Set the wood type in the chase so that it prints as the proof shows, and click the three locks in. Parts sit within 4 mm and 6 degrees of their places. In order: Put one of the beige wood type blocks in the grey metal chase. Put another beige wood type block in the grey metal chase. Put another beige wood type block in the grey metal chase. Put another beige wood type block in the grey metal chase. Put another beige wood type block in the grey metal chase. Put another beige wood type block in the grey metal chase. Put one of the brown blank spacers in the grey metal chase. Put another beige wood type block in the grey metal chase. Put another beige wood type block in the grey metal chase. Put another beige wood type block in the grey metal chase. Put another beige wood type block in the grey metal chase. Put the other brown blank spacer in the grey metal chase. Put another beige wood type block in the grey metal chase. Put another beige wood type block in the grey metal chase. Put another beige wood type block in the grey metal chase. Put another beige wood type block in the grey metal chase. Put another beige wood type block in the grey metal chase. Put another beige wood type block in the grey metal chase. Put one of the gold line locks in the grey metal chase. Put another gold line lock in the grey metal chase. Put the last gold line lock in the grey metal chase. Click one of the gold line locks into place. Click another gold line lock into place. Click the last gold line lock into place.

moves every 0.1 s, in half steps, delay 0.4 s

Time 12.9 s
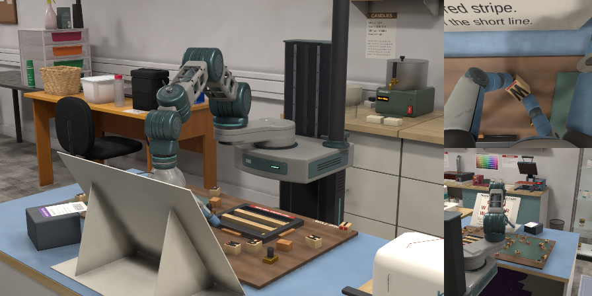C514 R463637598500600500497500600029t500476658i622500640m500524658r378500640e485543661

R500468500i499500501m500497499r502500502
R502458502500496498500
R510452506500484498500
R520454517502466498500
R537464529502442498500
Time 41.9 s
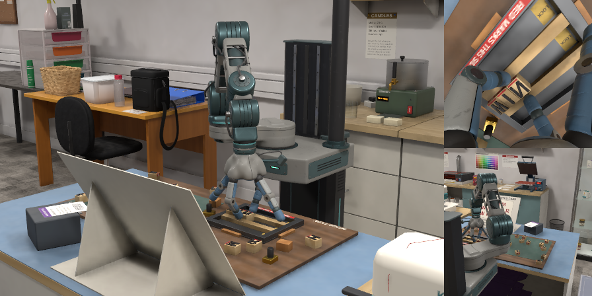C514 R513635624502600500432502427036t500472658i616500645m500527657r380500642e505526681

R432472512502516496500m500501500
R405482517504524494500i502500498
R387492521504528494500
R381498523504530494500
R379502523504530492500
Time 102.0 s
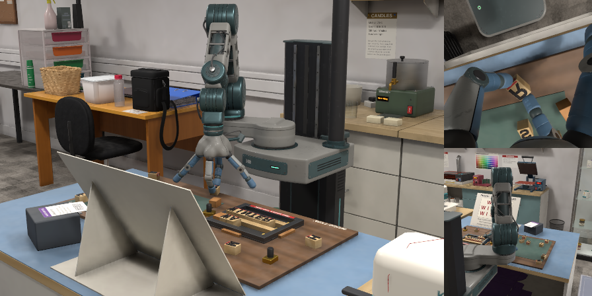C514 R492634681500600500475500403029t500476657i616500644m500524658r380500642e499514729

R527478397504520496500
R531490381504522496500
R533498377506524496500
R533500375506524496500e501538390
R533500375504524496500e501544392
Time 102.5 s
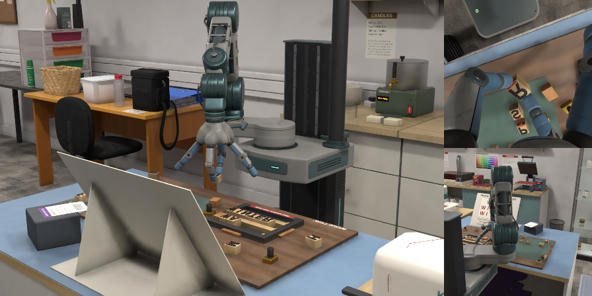C514 R495623670502600502467502405029t500476657i616500644m500524658r380500642e499514723

R531500377504524496500
R531502377504522496500
R531512381504522496500
R529518393504520496500
R520524421502514498500
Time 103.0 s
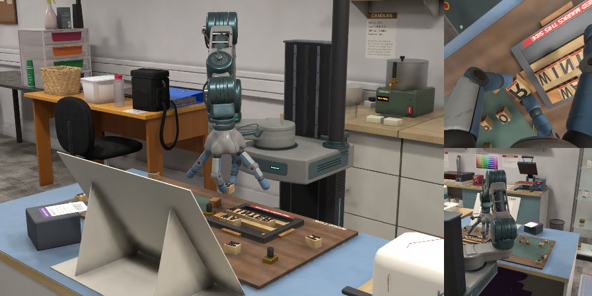C514 R503622637506600507447509415029t500476657i616500644m500524658r380500642e498524693

R513526450500510498500
R507516478
hold
R500500500
hold
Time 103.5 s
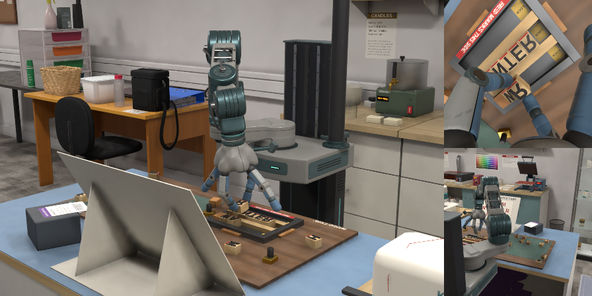C514 R510627611510599511434515426029t500476657i616500644m500524658r380500642e500535669

hold
hold
R498512500502500498500
R498522498504502498500
R498524498
R498516500
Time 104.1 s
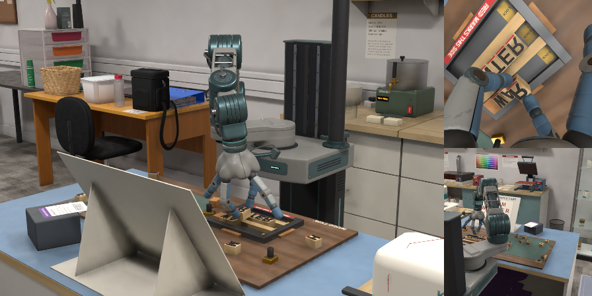C514 R511628609511599509433514427029t500476657i616500644m500524658r380500642e500535669

R496512502
R496508502
R496504500
R496500500498500502500
R498502502494500506500
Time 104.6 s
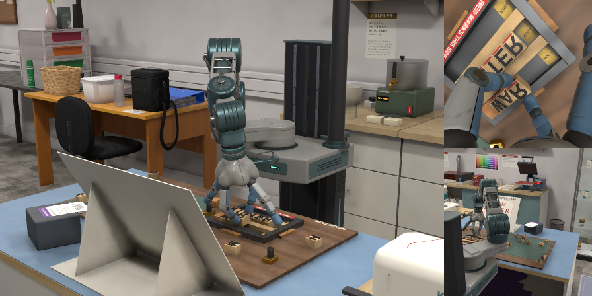C514 R510632609512599511433516428029t500476657i616500644m500524658r380500642e500537666

R502504504488500510500
R502506506486500512500e515494530
R500506508488500512500
R498506506
R498504504498500504500
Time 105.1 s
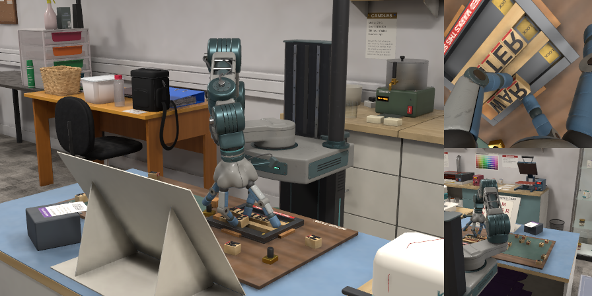C514 R510634609509599508433512427029t500476657i616500644m500523657r380500642e501536669

hold
hold
hold
hold
R500502500t500502500m500498499
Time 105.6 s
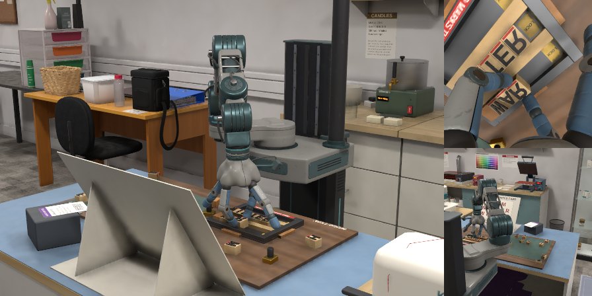C514 R509635610503600501432503427029t500476657i616500644m500523657r380500642e503535673

Rt500501500m500499500
Rt500499500m500501500
R498500500t500497499m500504500
R498498500t500496499
R498492498t500500499m500501500
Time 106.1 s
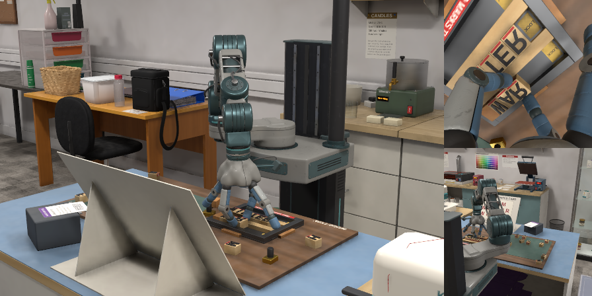C514 R509635610502600501432503427029t500475658i616500644m500523657r380500642e503535673

R500484498t500498500i502500499m500504500r499500499
R500476498500496500500i505500497r498500498
R498470490500484500500i506500496r497500497
R495466478498468500500i505500496
R491472458498442500500i503500497r498500498
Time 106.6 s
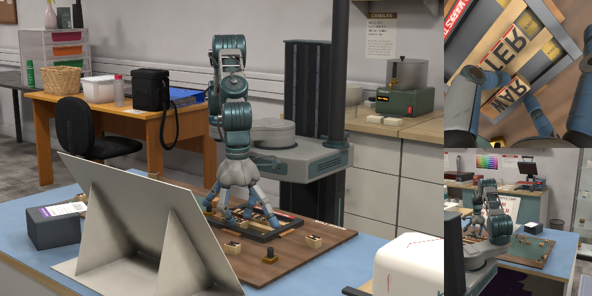C514 R509633610502600501432503427035t500472657i617500644m500526657r380500642e503535673

R490482440498420500500t500499500i502500498
R488492428498404500500
R488498426498398502500i501500499
R486500426498396502500e506550442
R486502426498396502500
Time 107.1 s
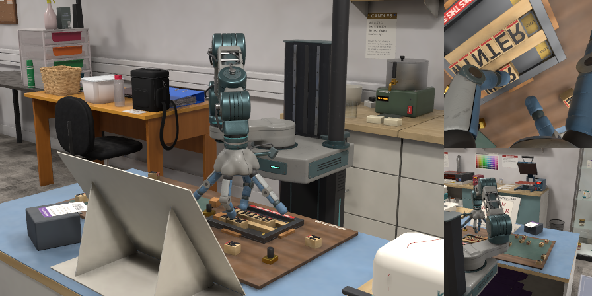C514 R507626602502600501466502406040t500470657i623500639m500529657r376500639e503536669

R486502428496400502500
R490502434496410502500
R493500452498434502500
R495500470498458502500
R496500486498480502500
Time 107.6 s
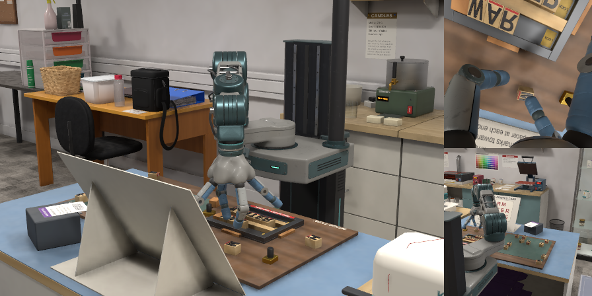C514 R503626582501600501556500417041t500470657i624500638m500530657r376500638e504548653

hold
hold
hold
R502504500
R504512500
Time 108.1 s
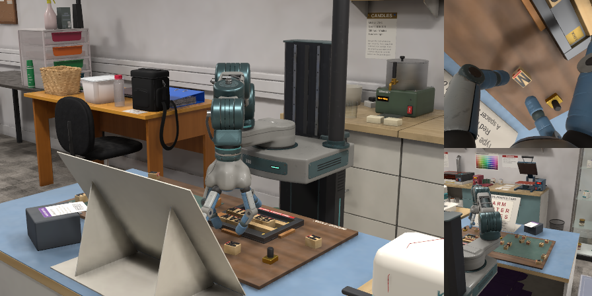C514 R502626575500600500582500443041t500470657i624500638m500530657r376500638e506552646

R506524500
R508532500
R506536500500502500500
R504536500t500504500m500496500
R502528500
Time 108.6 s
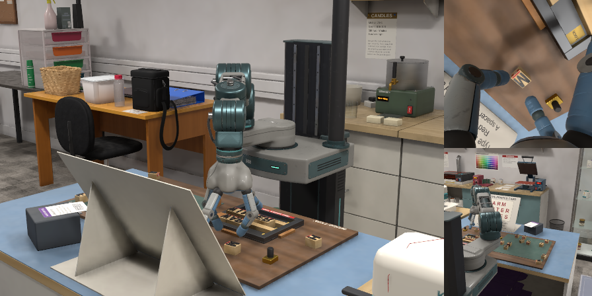C514 R503629575500600500582500442041t500470657i624500638m500530657r376500638e506553646

R502518502t500504500m500496500
Rt500504500m500496500
Rt500504500m500496500
Rt500504500m500496500
Rt500501499m500498499
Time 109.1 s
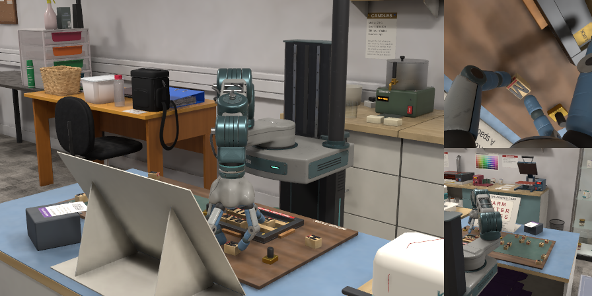C514 R504637575500600500581500441034t500474657i624500638m500526657r376500638e507556645

Ri498500501m500497498r503500503
Ri497500502r505500504
Rt500503500i496500503m500496499
R500492500i496500503r503500503
R500482500r503500503
R500470500e500492504
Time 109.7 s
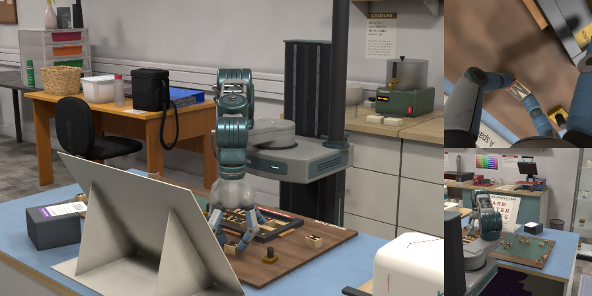C514 R504637575500600500581500441029t500475657i623500639m500524657r377500639e507556645

R500462502500502500500t500502499i499500502r501500500e498492508
R502456510502516498500r498500498e496480510
R507458520502534498500i497500502e498468516
R515470536504560498500i499500501e497462528
R519480551506582496500e491460536
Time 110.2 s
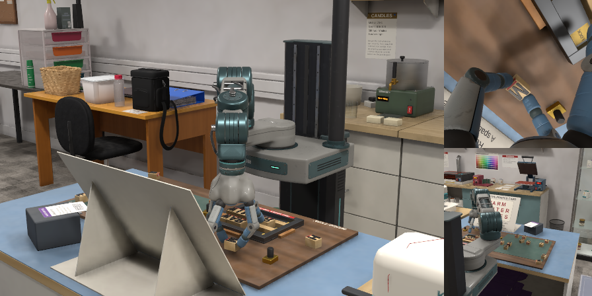C514 R504632575500600500581500441029t500476658i618500642m500524658r383500644e506554646

R518490561508596496500i499500500e489460542
R520496565510600496500i500500499
R524500565512602496500
R522500563512602496500i500500501
R520506561512596498500
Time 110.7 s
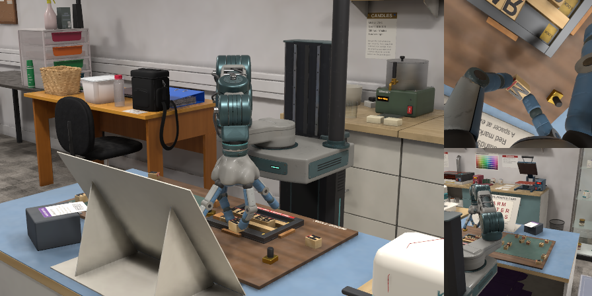C514 R507624584502600502543501410029t500476658i617500644m500524658r381500642e505544654

R519512555512588500500
R515518540510566500500i500500499
R509520526508542500500i503500498
R504514514504520498500
hold
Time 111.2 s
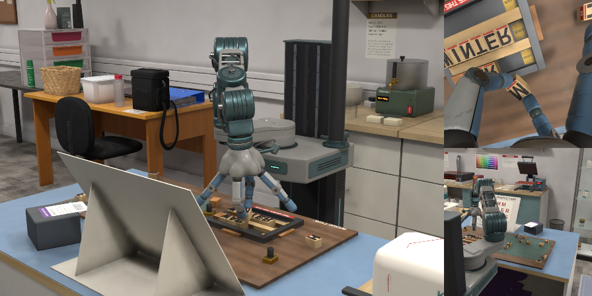C514 R513625600508599507455510411029t500476658i617500645m500524658r381500642e505534663

hold
hold
R500510498
R500520498502498500500
R500522500
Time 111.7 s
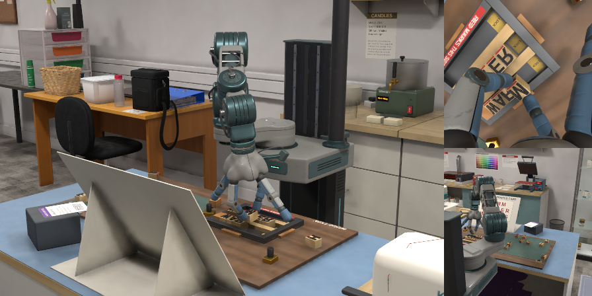C514 R515628605510599509433513427029t500476658i619500643m500524658r381500642e504533664

R498518500
R498512502
R496506502
R496502500498500500500
R498502500496500502500
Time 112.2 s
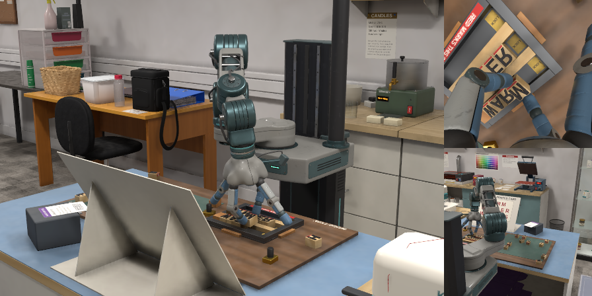C514 R515632605510599510433514427029t500476658i619500643m500524658r381500642e504535663

R500502502492500506500
R500504504490500510500e509496526
R500506508488500512500
R500508508488500512500
R500506506492500508500
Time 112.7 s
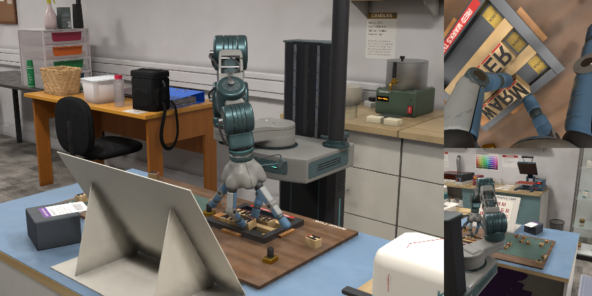C514 R514633605509599508433512426029t500476658i619500643m500524658r381500642e505534664

R498504504
hold
hold
hold
hold
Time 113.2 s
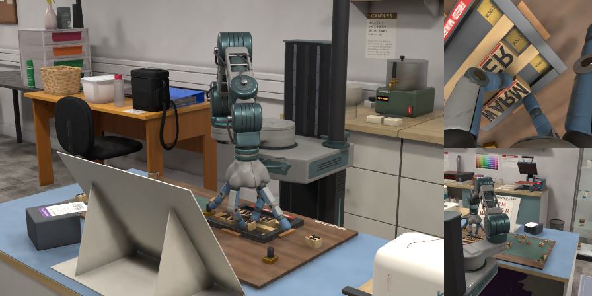C514 R514635606501600499433500426029t500476658i619500643m500524658r381500642e507533669

R500502500t500502499m500498499
Rt500501500m500499500
Rt500499500m500501500
R498498500t500496500m500503500
R498496500t500495500m500505500
R498492498t500499500m500501500
R500484498t500496500i501500499m500504500r499500499
R498476502i503500497r497500498
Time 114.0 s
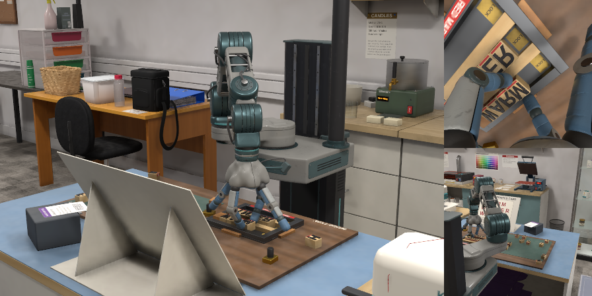C514 R514635606501600499433500426031t500474658i619500643m500525658r381500642e507533669

R494468516500498500500t500498500i504500497r497500497
R485466536500496500500i504500497r497500497
R472472563500492500500
R462484587502488500500i502500498r498500498
R455492603502488500500
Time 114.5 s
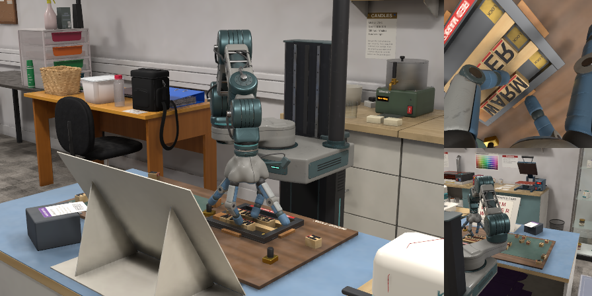C514 R513630607501600499433500426041t500470658i621500641m500530658r379500641e506531671

R455498607502488500500
R455500607502486500500
R453500607502486500500
R455498603502488500500
R459500595502490502500
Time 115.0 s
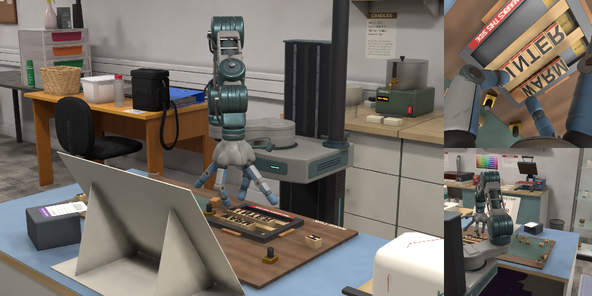C514 R503626630501600499441500419041t500470658i624500638m500530658r376500638e501521691

R470500569502492502500
R481500541502494500500
R491500520
hold
hold
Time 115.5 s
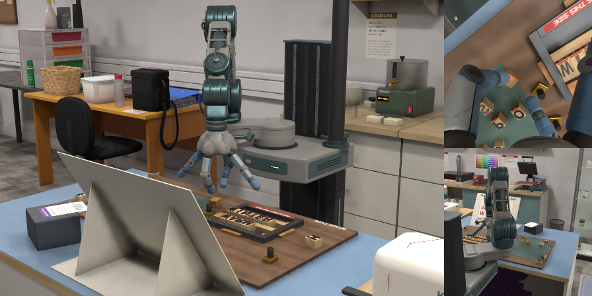C514 R493626655500600499450499414041t500470658i624500638m500530658r376500638e497515711

hold
R500506498
R500512496500496500500
R500524494500492500500
R502532492500492500500
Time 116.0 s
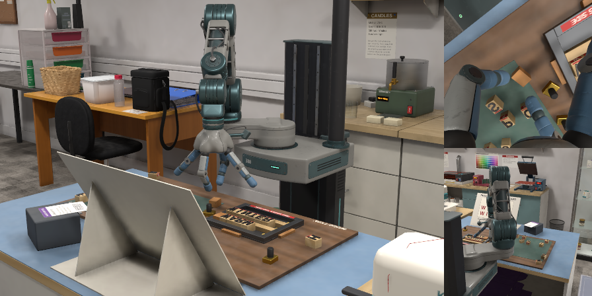C514 R492626657500600500451500413041t500470658i624500638m500530658r376500638e497515713

R502536494500494500500
R500534496t500505500m500494500
R500526500
R500518500t500505500m500494500
Rt500505500m500494500
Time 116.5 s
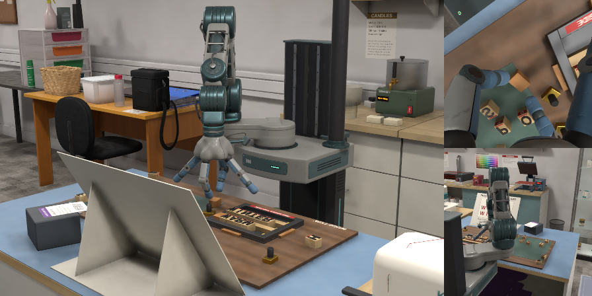C514 R492633656500600500456500410041t500470658i624500638m500530658r376500638e497517707

Rt500505500m500494500
Rt500502499m500497498
Rt500502498i498500502m500496497r502500502
Ri497500503r503500503
hold
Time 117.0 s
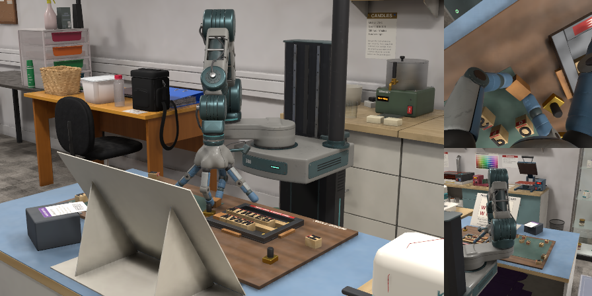C514 R492637656500600500456500410028t500476659i624500638m500524659r376500638e496518704

Ri497500502m500497499r503500502
R500492500
R500482500i498500502r502500502
R500468500i496500503r504500503
R502458496
R508454482502502500500
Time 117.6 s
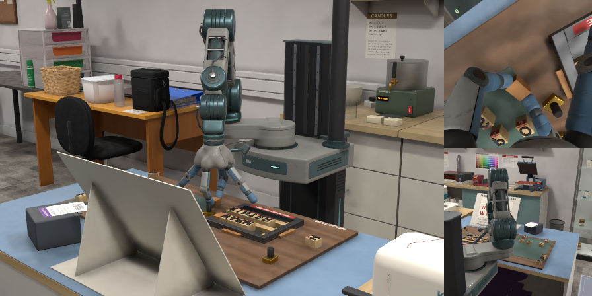C514 R492636656500600500456500410029t500476657i620500642m500524657r380500642e496518705

R519458461502506498500
R534468429504510496500e507512460
R549478405506514494500e510524426
R555490391506516494500e513534406
R557498386506516494500
